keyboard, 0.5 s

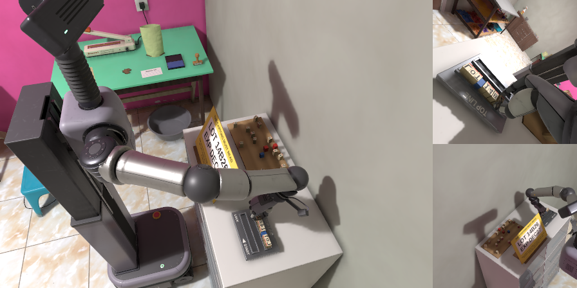R 120 852 406, 0 100 0, -97 0 -23, 5, tips 13 27 104, 13 51 105, 6 38 52, -8 36 47. Base. Camera 899, -1 76 65, 100 2 0

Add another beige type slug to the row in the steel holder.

> f2 s3 x5
